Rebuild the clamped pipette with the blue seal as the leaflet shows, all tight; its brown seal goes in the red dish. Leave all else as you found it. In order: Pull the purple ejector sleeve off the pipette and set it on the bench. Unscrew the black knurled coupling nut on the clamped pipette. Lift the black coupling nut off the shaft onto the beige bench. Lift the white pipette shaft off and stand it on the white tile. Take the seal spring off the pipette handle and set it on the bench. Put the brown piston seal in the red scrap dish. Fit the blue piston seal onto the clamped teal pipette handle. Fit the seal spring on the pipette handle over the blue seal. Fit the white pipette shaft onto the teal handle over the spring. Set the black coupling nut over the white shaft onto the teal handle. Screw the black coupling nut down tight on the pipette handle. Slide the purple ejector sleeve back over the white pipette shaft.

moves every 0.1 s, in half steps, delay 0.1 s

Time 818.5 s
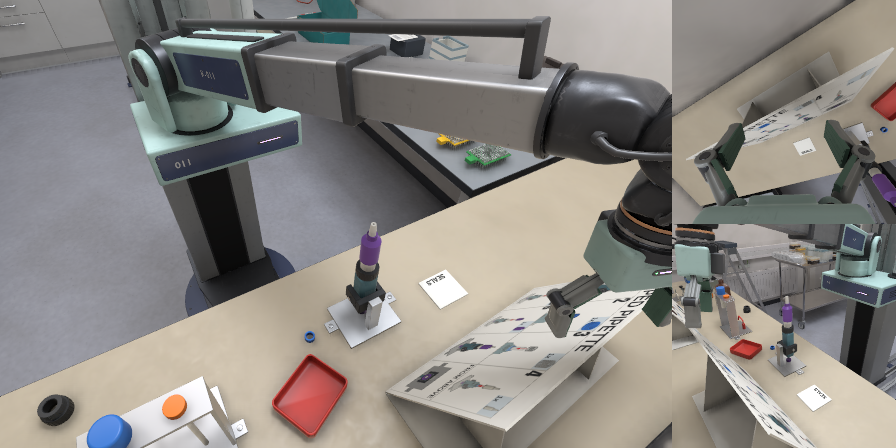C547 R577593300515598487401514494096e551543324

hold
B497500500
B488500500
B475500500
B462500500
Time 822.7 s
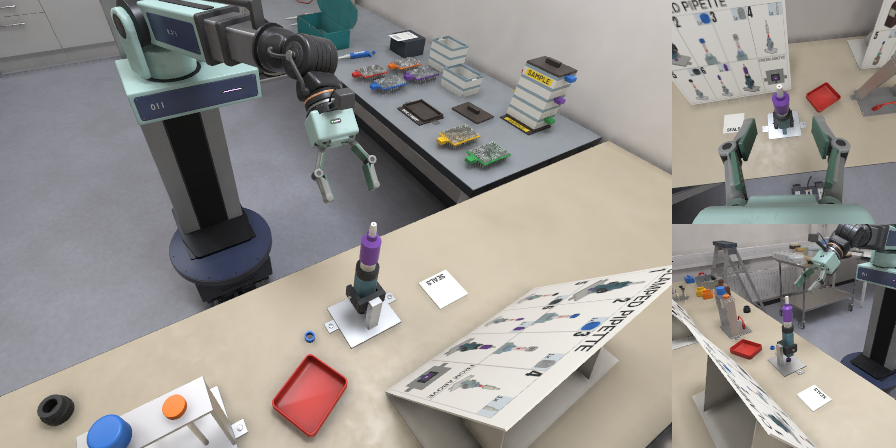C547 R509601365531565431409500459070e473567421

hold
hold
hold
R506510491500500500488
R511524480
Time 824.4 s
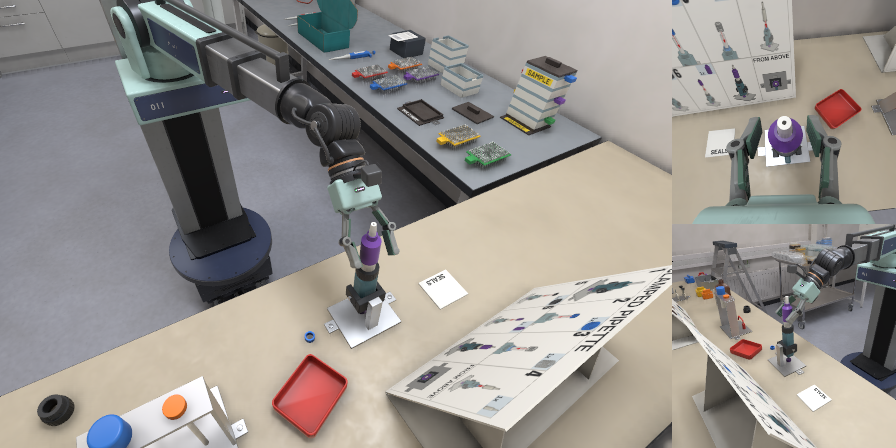C547 R519621347532565431409500458058e484584404

R500500500500500500460
R500500500500500500460
hold
R500500500500500500460
R500500500500500500490
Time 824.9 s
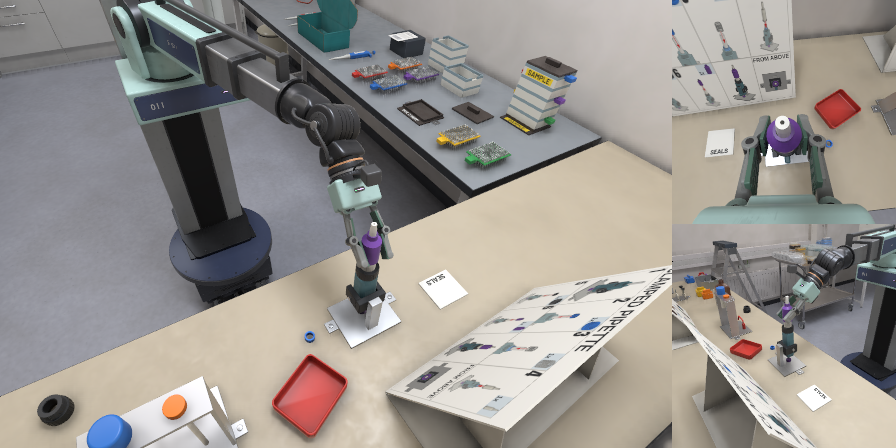C547 R519621347532565431409500458032e484584404

R500500500500500500490
R500500500500500500490
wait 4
R502486499
R502470499
R500446500
R501436502
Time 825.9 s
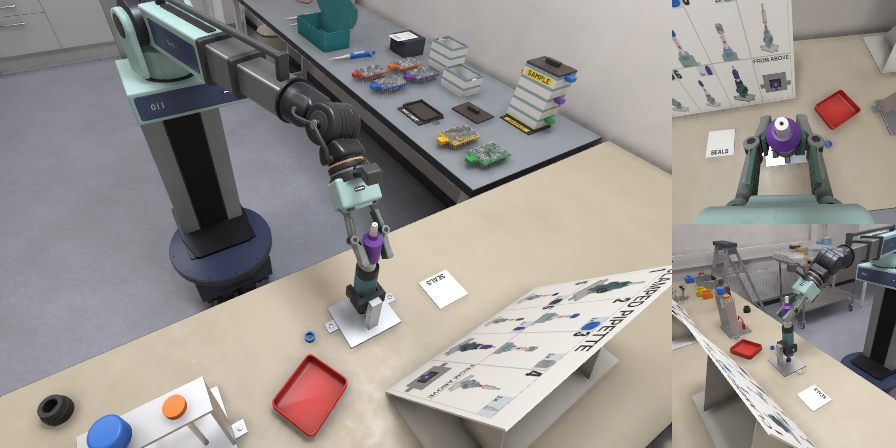C547 R519619347532565431409500458031e484582404

R500428500
R500424500
R500422500
R494426499
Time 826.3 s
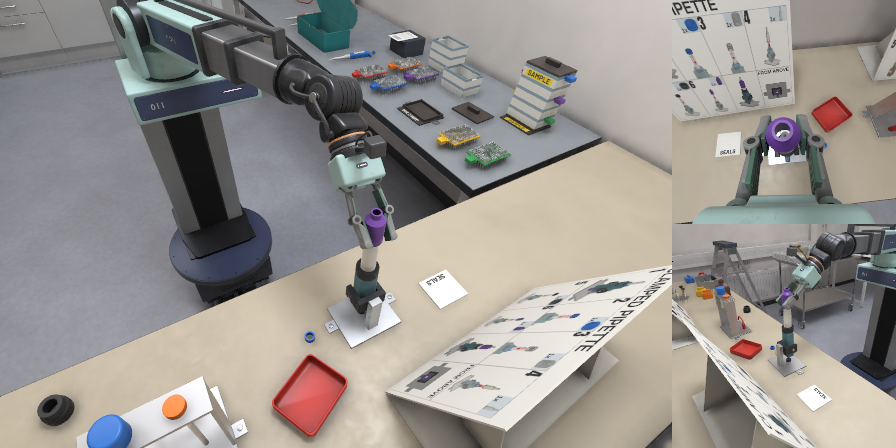C547 R519607347532565431409500458031e484572404

R478436496499502498500
R454450491499504498500
R424480485500508500500
R403510480500512500500
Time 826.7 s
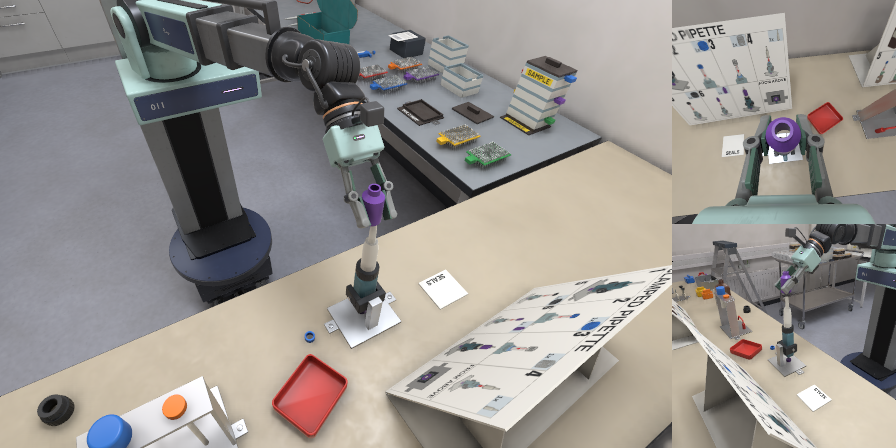C547 R516596346531565431409500459031e481562404

R396548481500514500500
R404576482500514500500
R416596486500512500500
R425606487501512502500
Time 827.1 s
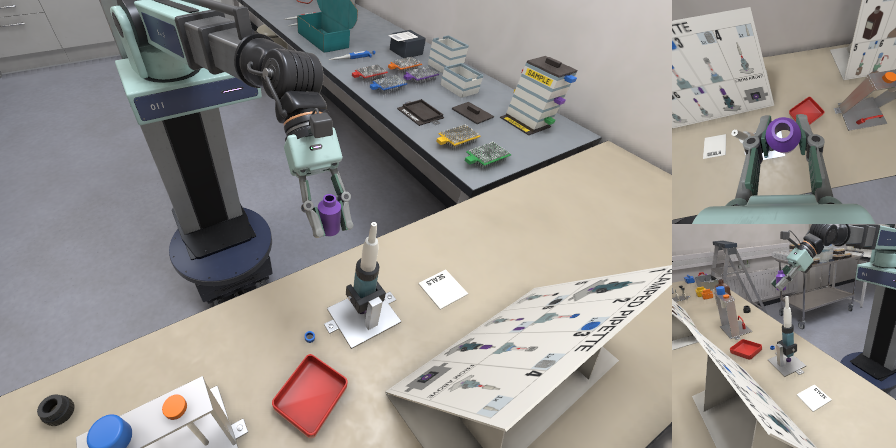C547 R499601343527565429406500465031e469567403

R430610488501510502500
R430612488501510502500
R430612488500510500500
R430612488500512500500
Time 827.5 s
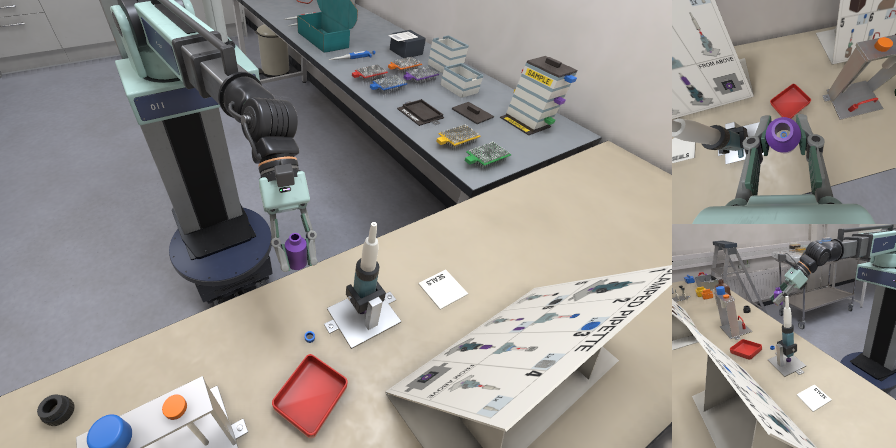C547 R487620341522565427404500471031e460583403

R430610488500512500500
R430610488501510502500
R433612488501510502500
R436610489501510502500
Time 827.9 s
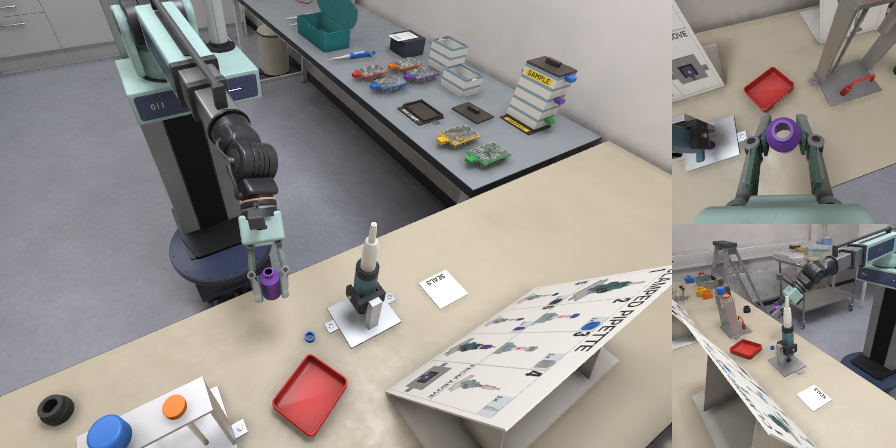C547 R474640339517565426402500478031e452599402

R450602491500508500500
R464590494500506500500
R480570497
R493552500
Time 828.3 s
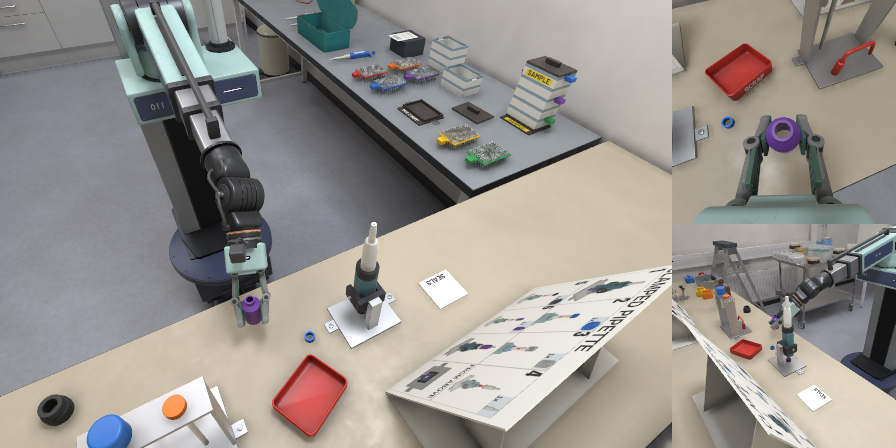C547 R465658337513565425402500483031e446614401

R498530501
hold
hold
hold
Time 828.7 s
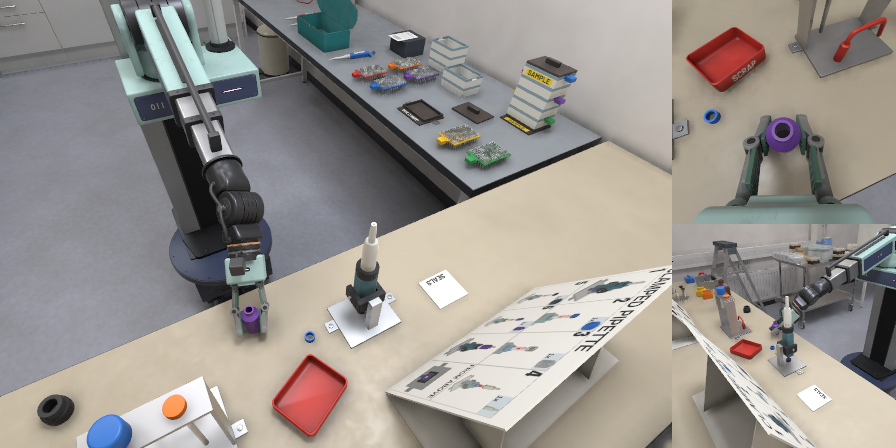C547 R464665337513565425401500483031e445620400

hold
R500504500
R500510500
R500514500
R500512500500500500526
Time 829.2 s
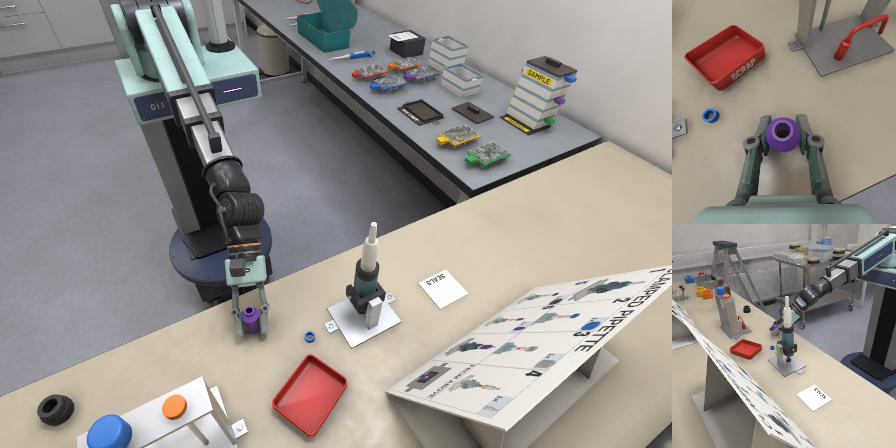C547 R464666337513565425401500483031e445621400

R500508500
hold
hold
hold
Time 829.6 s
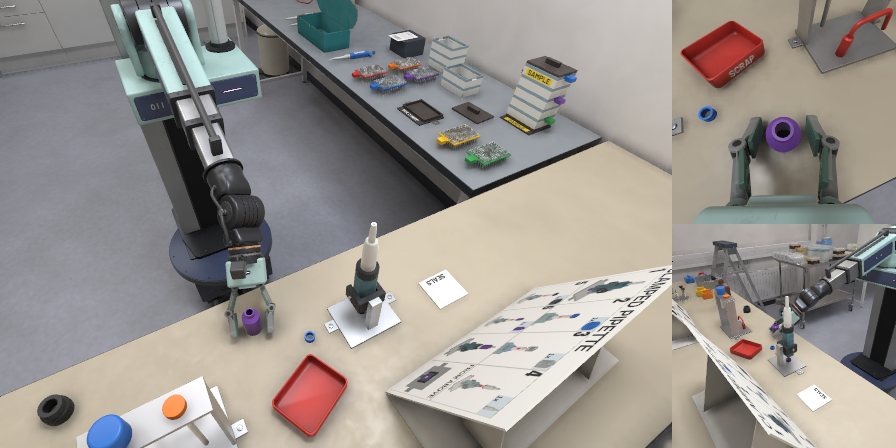C547 R464667337513565425401500483058e445622400

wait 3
R500492510
R496480522
R492462545
R492446562
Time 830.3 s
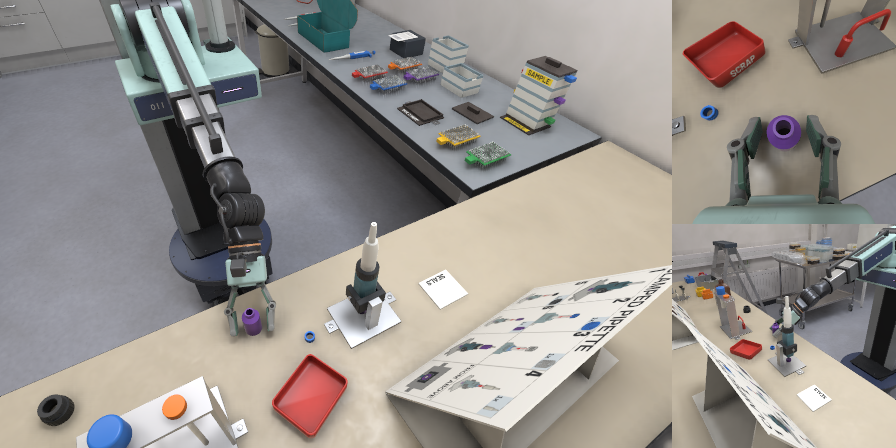C547 R464666338513565425401500483058e445621402

R505434570500502500500
R526426568497506500507
R556428556496510501500
R583430544494514499500
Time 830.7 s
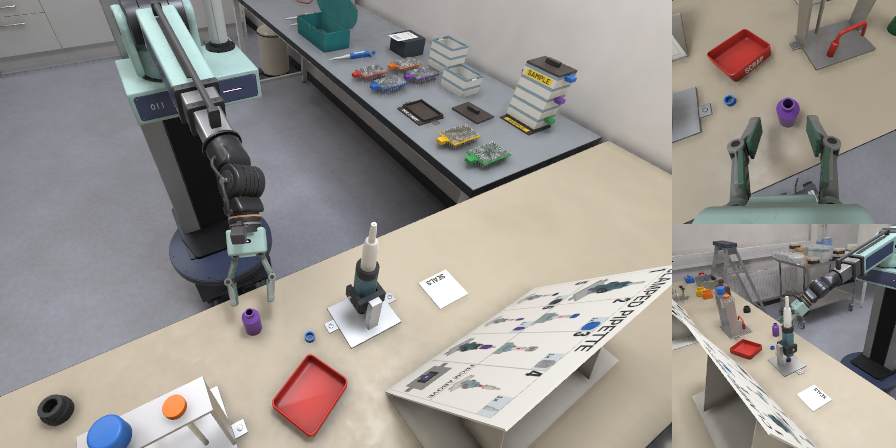C547 R464655349512565425401500484058e445612412

R601432536493514500500
R608432532493516500500
R608432532493516500500
R608432532492516499500
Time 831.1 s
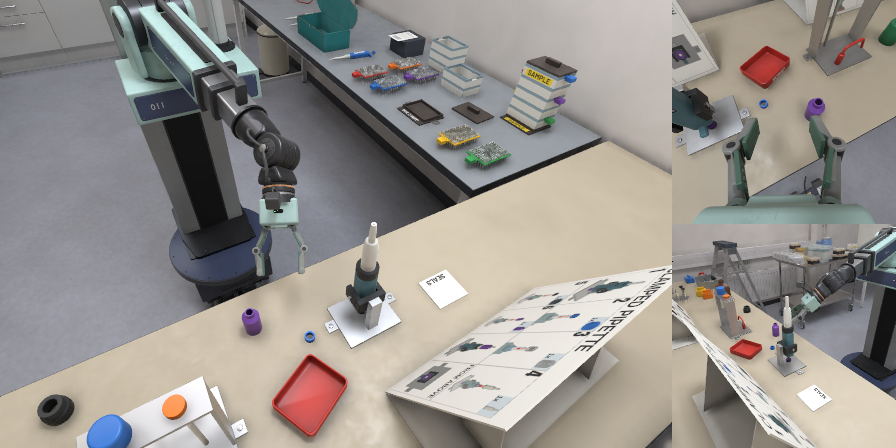C547 R480643356505562422400499493065e461603420

R607432530492514499500
R607434530492514499500
R607438527493516500500
R608444522493516500500
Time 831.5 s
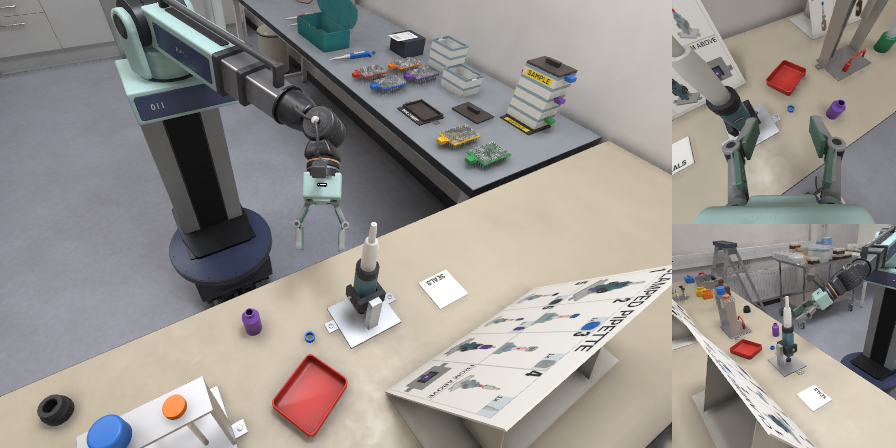C547 R499631362498558419400499502065e481595424

R597464502493518500500
R582486481492516499500
R552508463494512499500
R527522454496506501500
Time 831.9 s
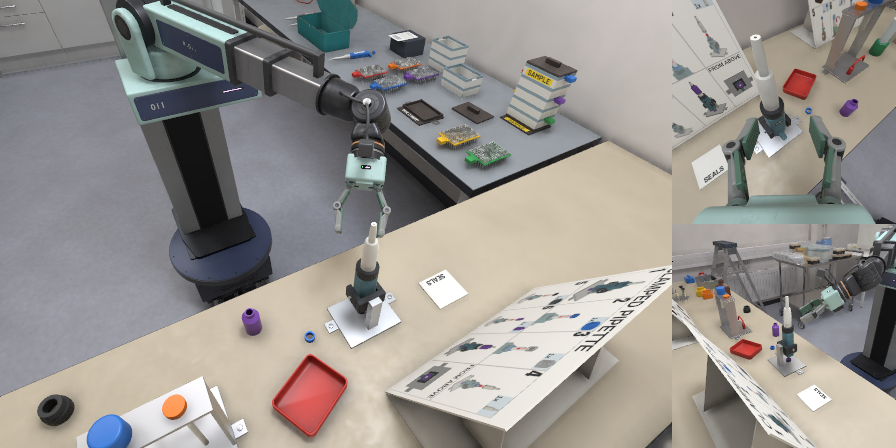C547 R516624363489555417401500513065e502591425

R504528451
R494530450
R493528456500500500500
R495524465
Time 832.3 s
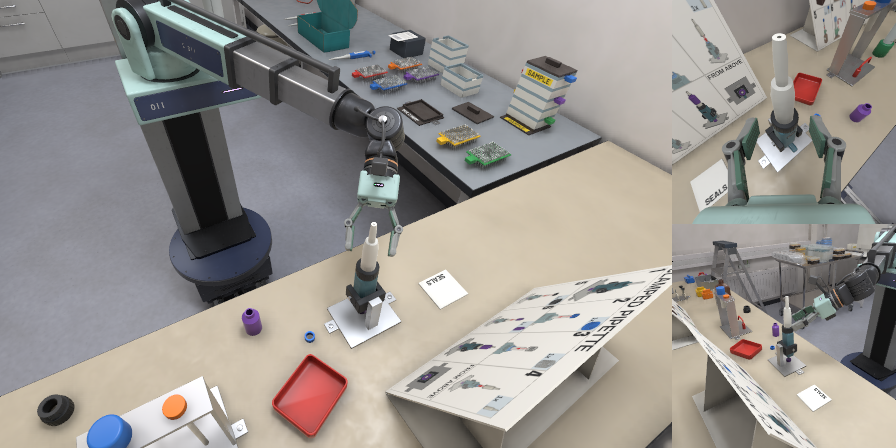C547 R519628355487553416401500515065e506596417

R497514478
hold
hold
R500500500
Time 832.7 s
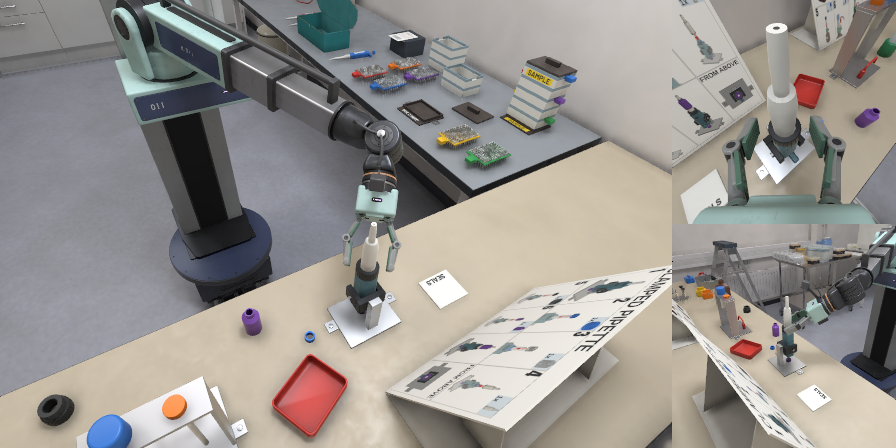C547 R518631350487553416401500516065e506598413

R500500500500500500460
R500500500500500500460
R500500500500500500460
R500500500500500500460
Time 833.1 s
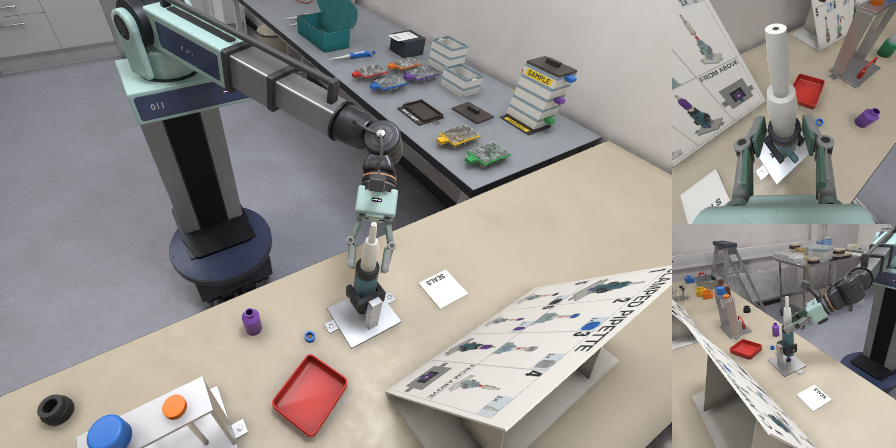C547 R518631350487553416401500516041e506598413

R502500499500500500490
R502500499500500500490
R502500499500500500490
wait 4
R500500500500492500500
R500500500500486500500
R500500500500474500500
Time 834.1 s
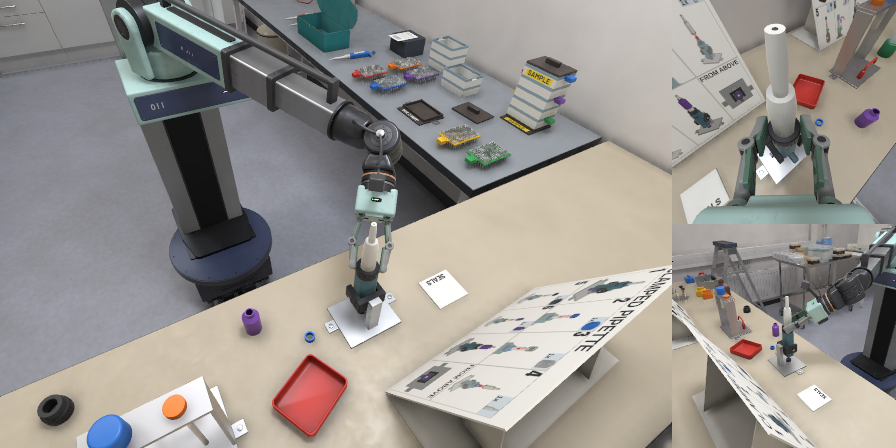C547 R518631350488553416401500514041e506598413

R500500500500466500500
R500500500500460500500
R500500500500460500500
R500500500500460500500
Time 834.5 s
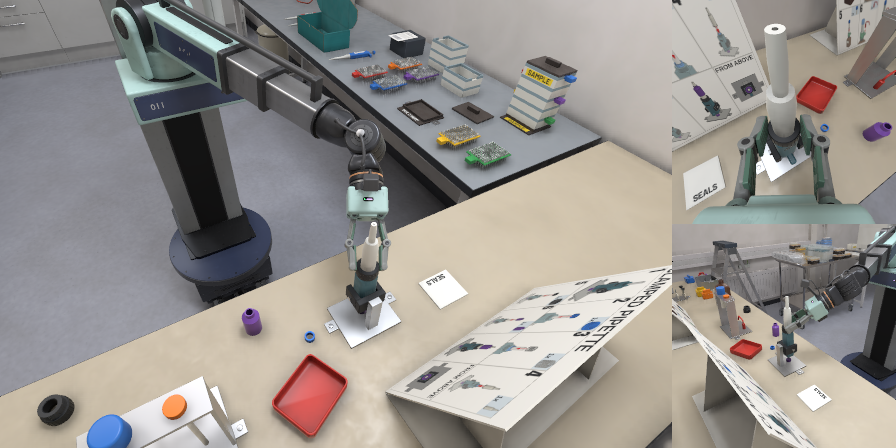C547 R518631350504553415400500495041e498598414

R500502500500460500500
R500502500500460500500
R500502500500460500500
R500502500500468500500
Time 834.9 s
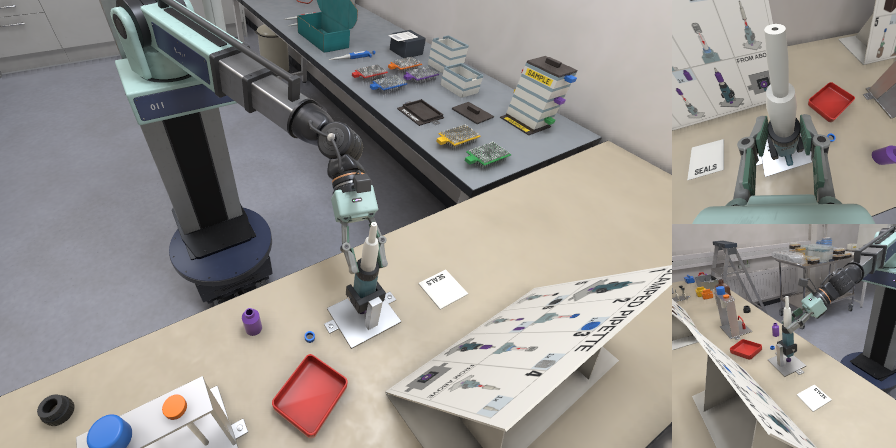C547 R517631350524553419404500471041e487598413

R500500500500476500510
R500500500500486500505
hold
hold
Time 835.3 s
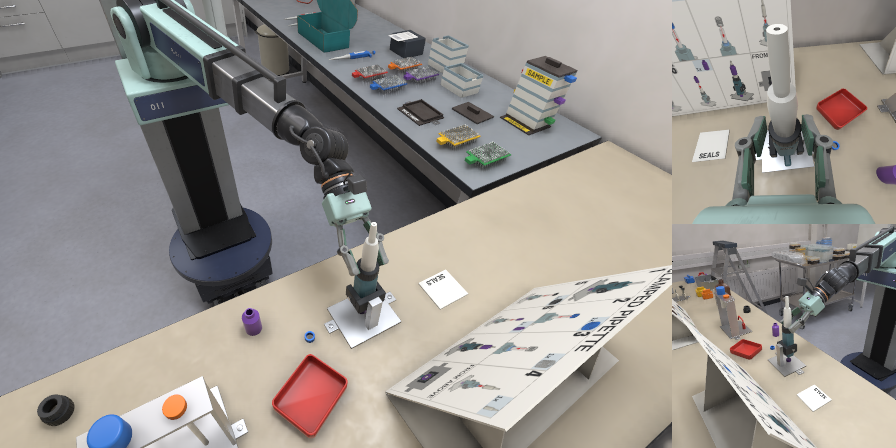C547 R518631350536553423409500458048e480598412

R500500500
R510500503
R518500502
R527500483
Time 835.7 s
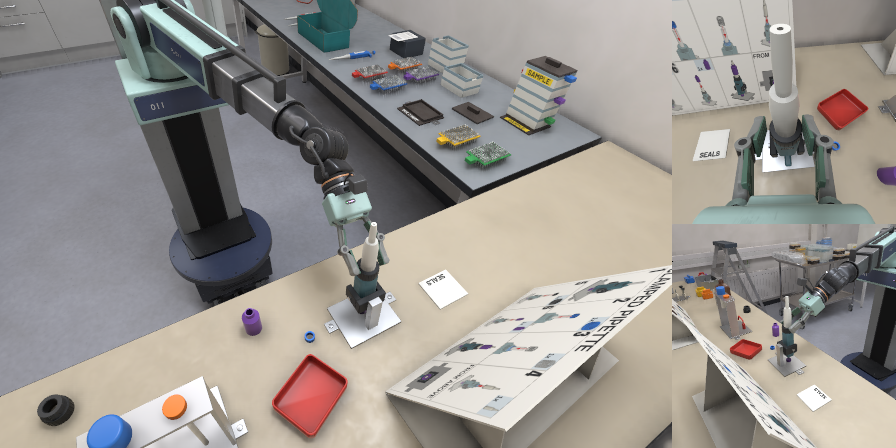C547 R518631350535553423409500458047e480598412

R530500462
R512500455
R486500466
R470500496
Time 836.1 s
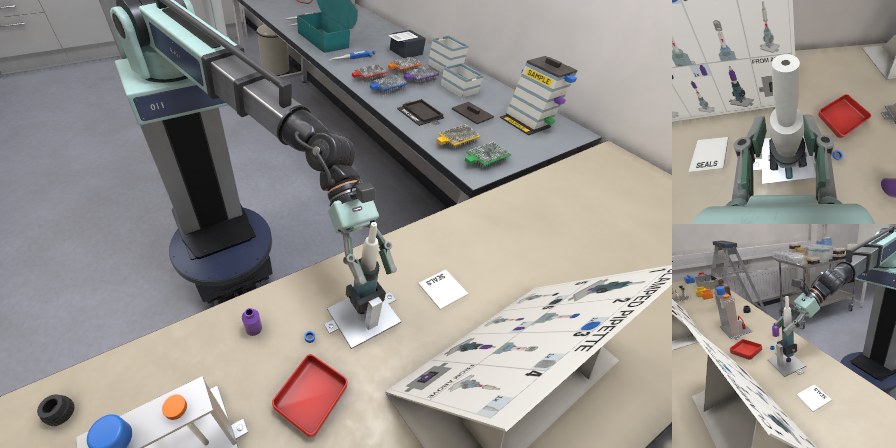C547 R520631345535553423409499458046e483598407

R466500524
R466498546
R467498550
R491498543
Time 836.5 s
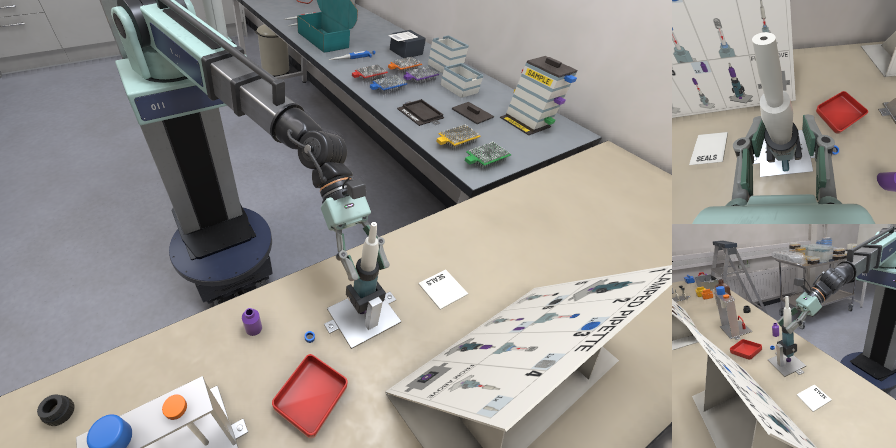C547 R517631349536553423410500457048e479598409

R515498531
R531498503
R534500476
R535500456
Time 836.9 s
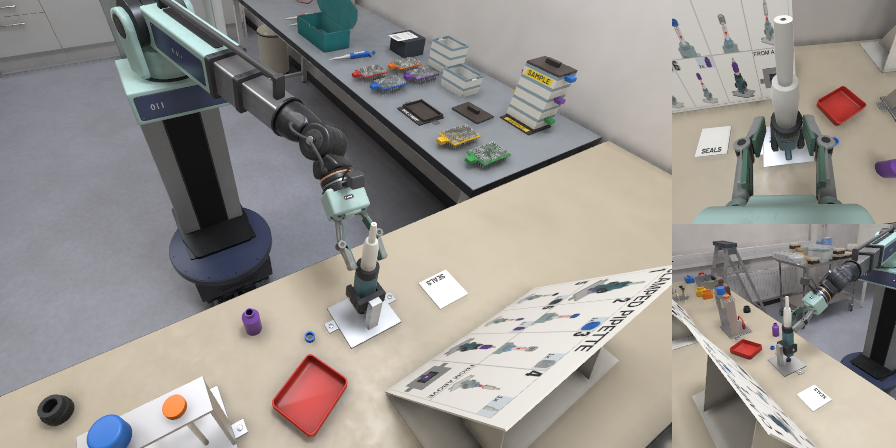C547 R517631352535553423409499459048e479598414

R531500451
R510500459
R484500470
R469500497
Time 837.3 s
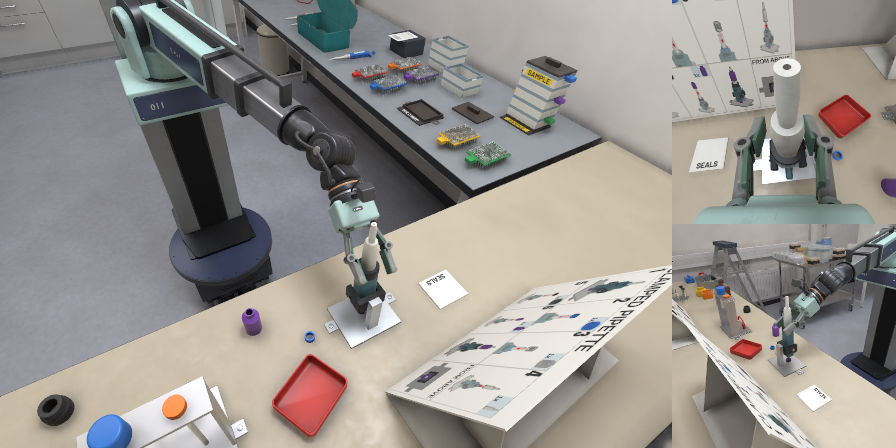C547 R521631345535553423409499458046e483598407

R465500523
R467498543
R469500549
R490500544
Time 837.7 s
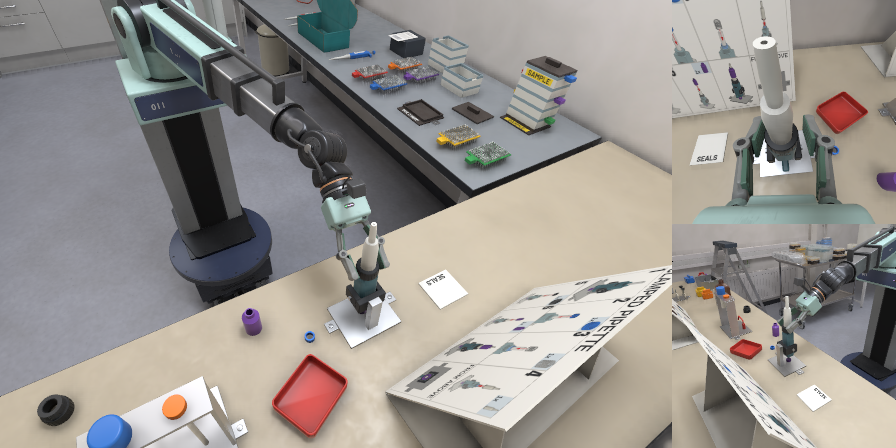C547 R517631349536553423410500457048e479598409

R515498531
R531500503
R536500475
R533500457
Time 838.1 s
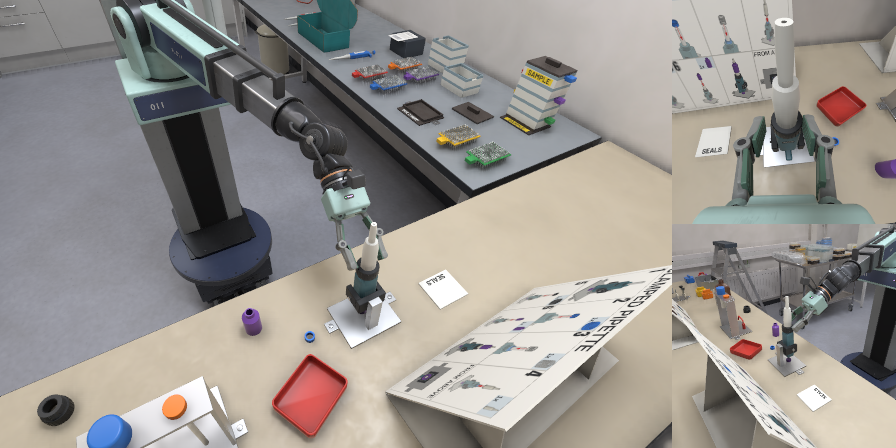C547 R517631352535553423409499459048e480597414

R531500451
R509500457
R484500470
R470500496
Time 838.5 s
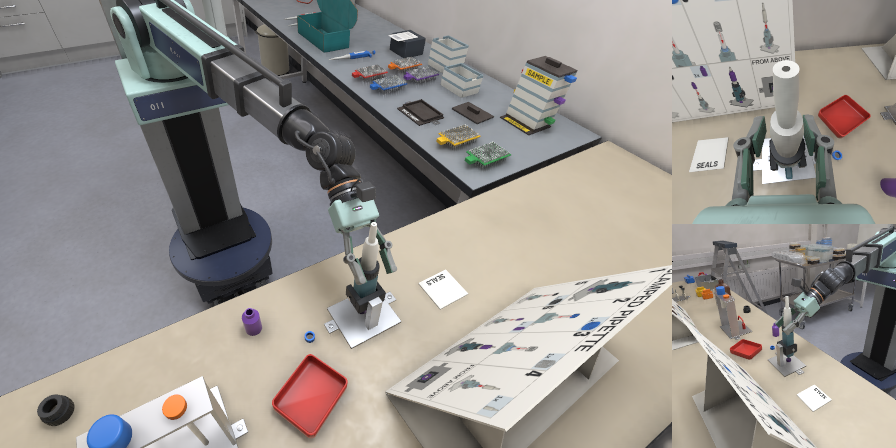C547 R520631345535553423409499458046e483597407

R466500524
R468498545
R464498550
R471500535
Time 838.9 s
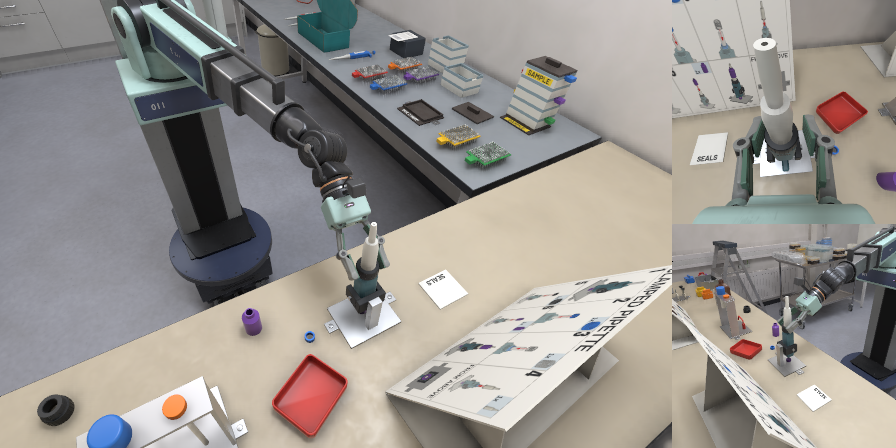C547 R517631349536553423410500457048e479598409

hold
hold
R489500495
hold
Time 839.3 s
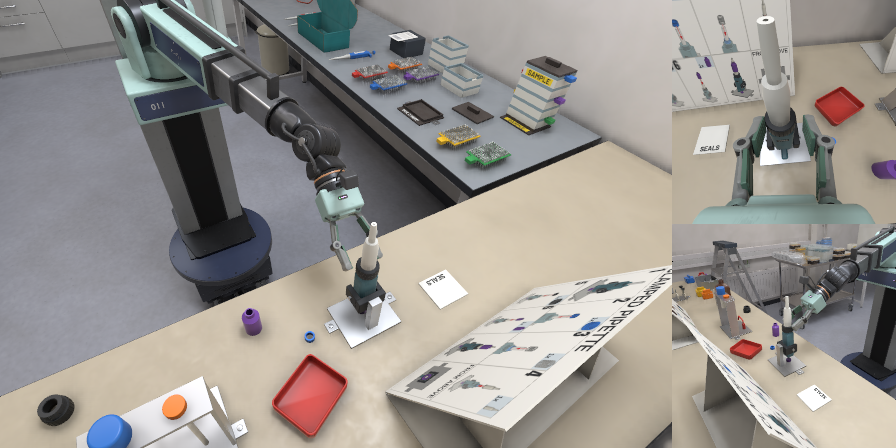C547 R515631353537553423410500457048e476597414

R492500496
R510500503
R527500508
R535500495
R536500475
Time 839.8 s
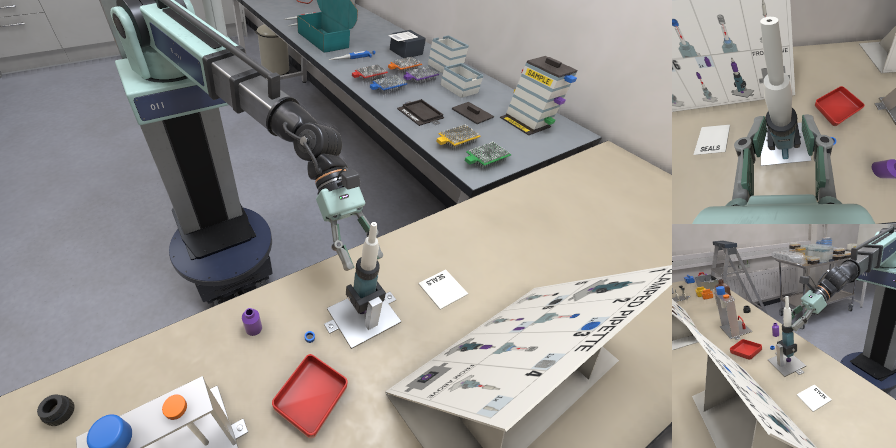C547 R516630353536553423410500457046e478597414

R533500457
R531500451
R509500457
R484498470500498497500
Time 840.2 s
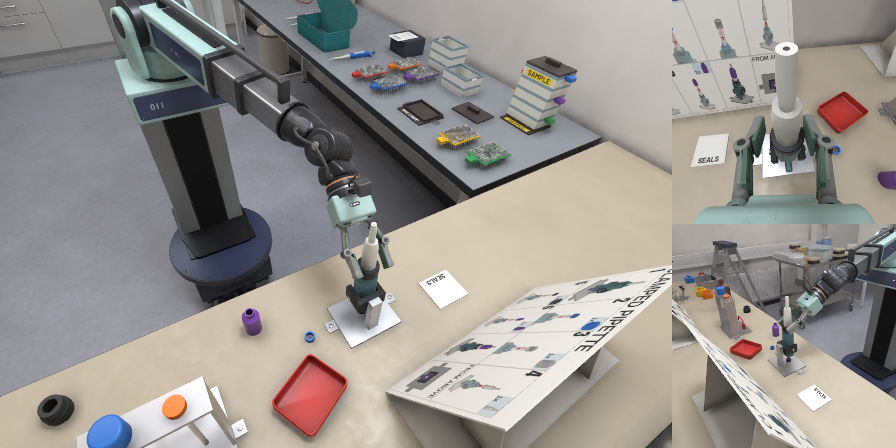C547 R520630347534553423409499459048e483597409

R469500497
R466498524
R467498543
R469498549
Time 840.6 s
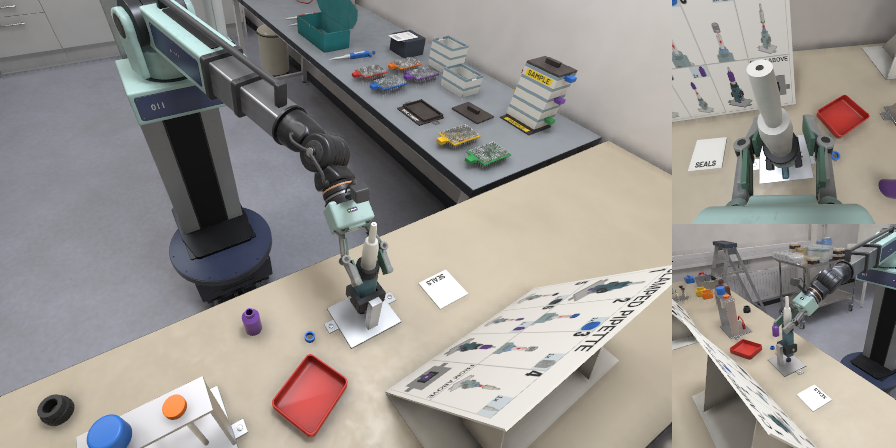C547 R518630346536553423409501457048e480597407

R491498543
R515498531
R530498504
R534500476
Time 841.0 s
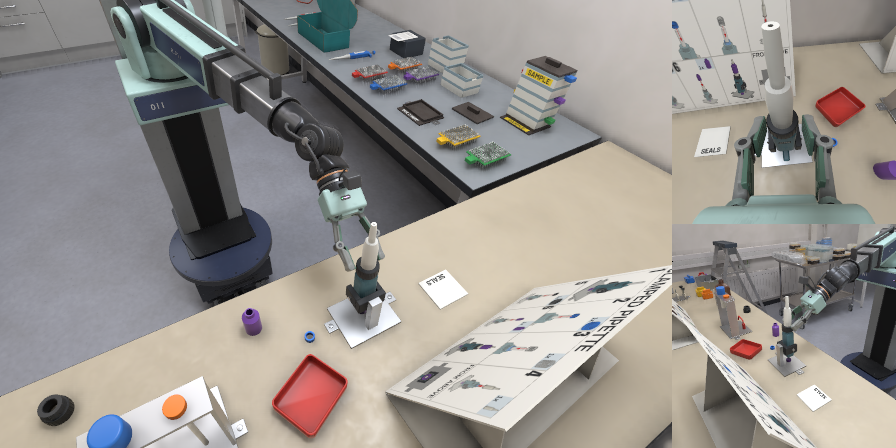C547 R516630353536553423409500458046e478597414

R533500457
R533500450
R510500459
R484500470
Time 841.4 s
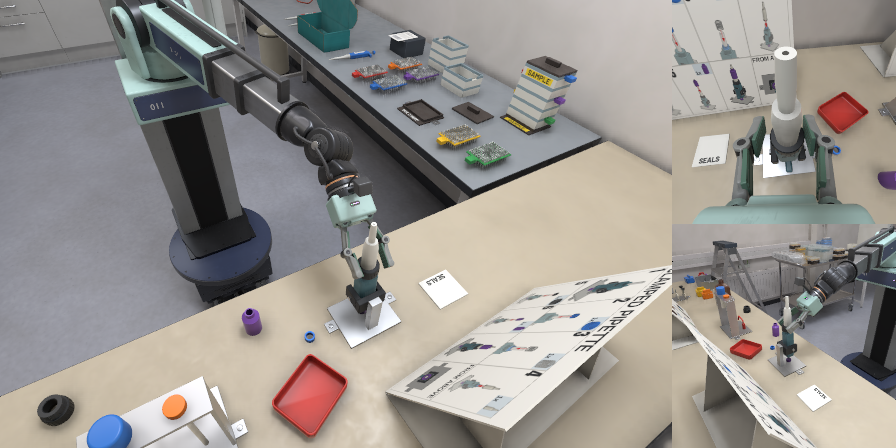C547 R520630347535553423409499459048e483597408

R469500497
R466500524
R466498546
R467498550
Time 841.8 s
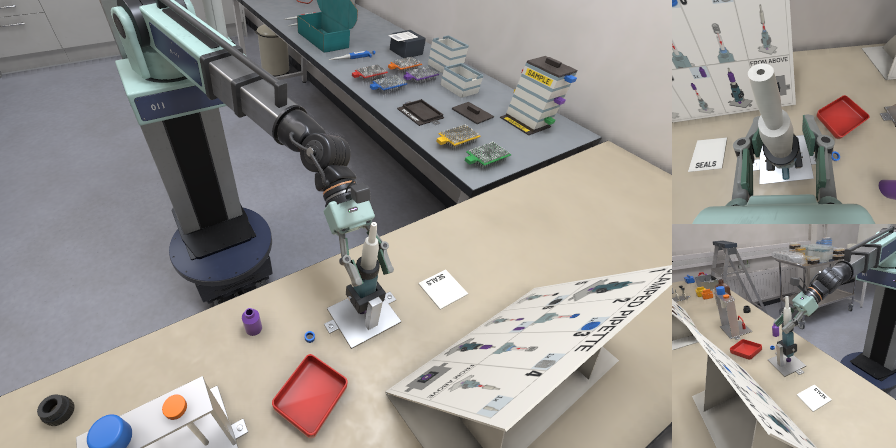C547 R518630345536553423409500458048e480597407

R491498543
R515498531
R531498503
R534500476
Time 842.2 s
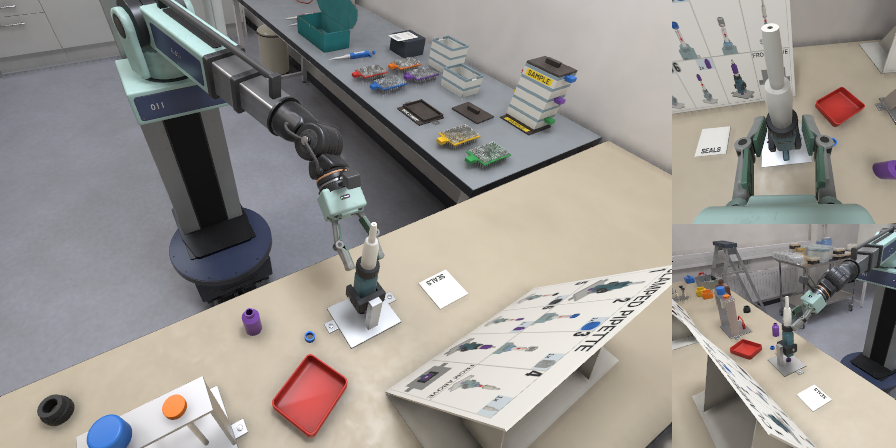C547 R516630353536553423409500458046e478597414

R535500456
R531500451
R510500459
R484500470
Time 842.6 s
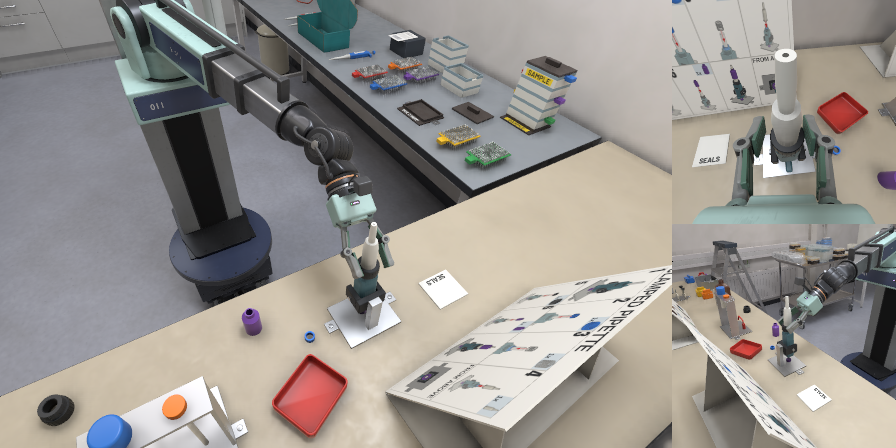C547 R520630347535553423409499459048e483597408

R470500496
R466500524
R467500543
R469500549
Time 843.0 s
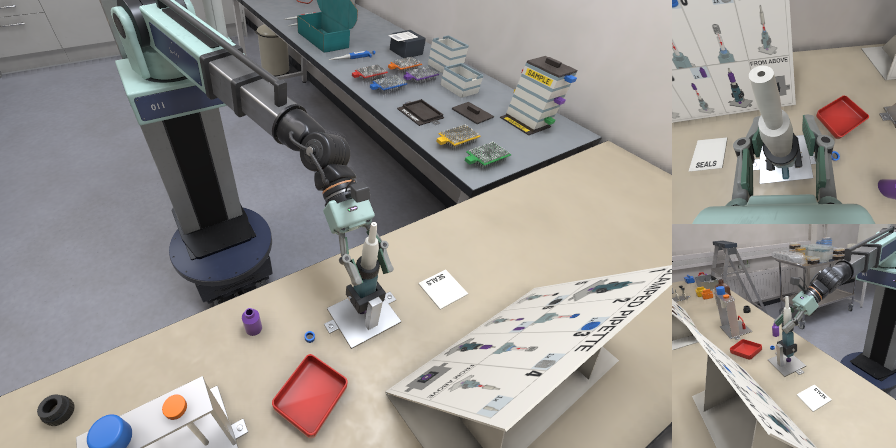C547 R518630345536553423410501457048e480597407

R491500543
R515500531
R530500504
R534500476
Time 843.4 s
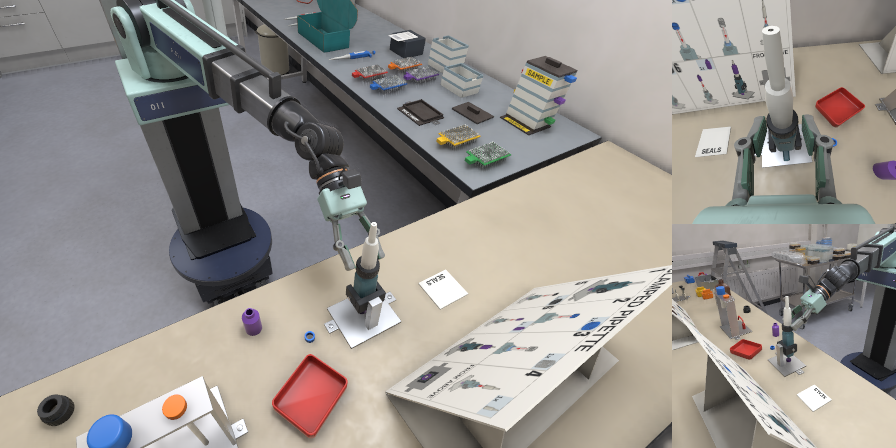C547 R516630353536553423409500458046e478597414

R535500456
R533500450
R509500457
R484500470
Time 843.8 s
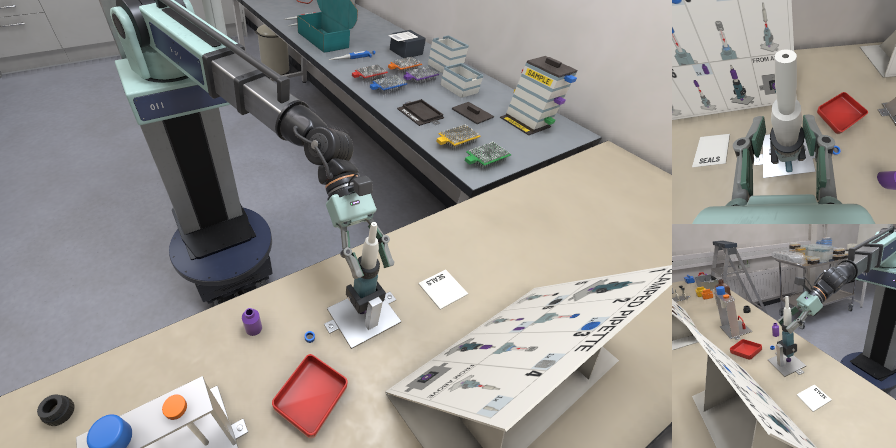C547 R520630347535553423409499459048e483597408

R469500497
R466498524
R466498546
R466498549
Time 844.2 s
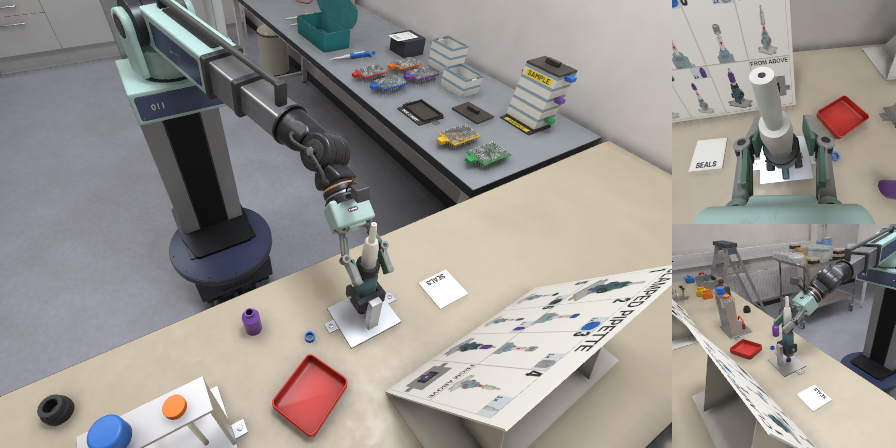C547 R518630345536553423409500458048e480597407

R471498535
hold
hold
hold
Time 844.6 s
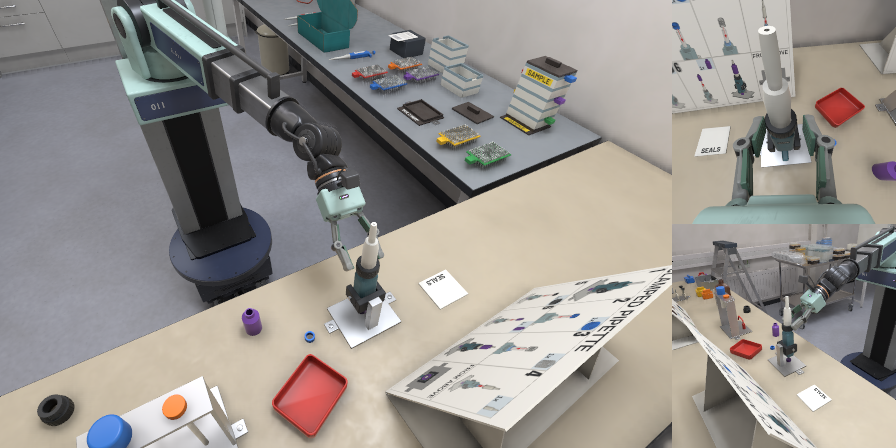C547 R515630352537553424410501457048e477597413

hold
hold
R508498504
R526498509
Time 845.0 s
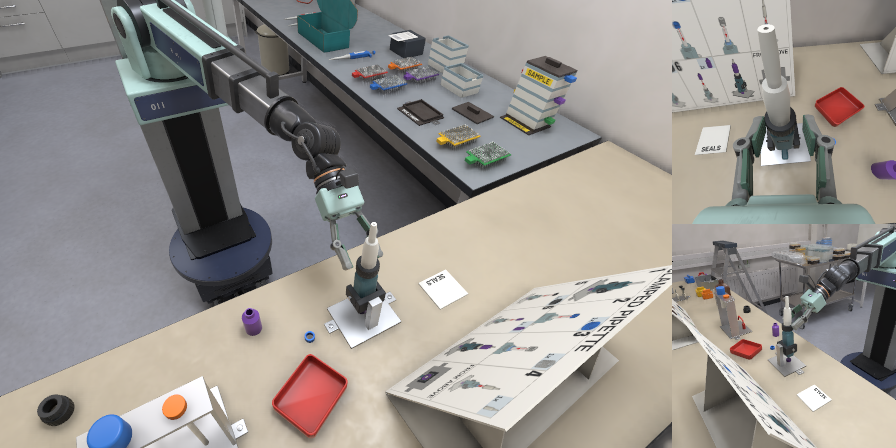C547 R515630352537553424410501457048e476597414

R535498495
R538500473
R535500456
R533500450
